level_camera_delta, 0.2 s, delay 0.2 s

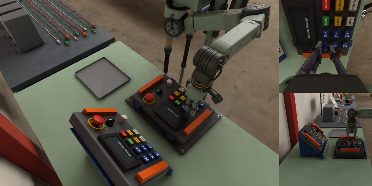R 193 617 424, 0 100 0, 75 0 66, 19. Base. Camera 716, -3 77 63, 100 3 0

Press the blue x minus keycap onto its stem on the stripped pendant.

R500515501500500500481 B500500500
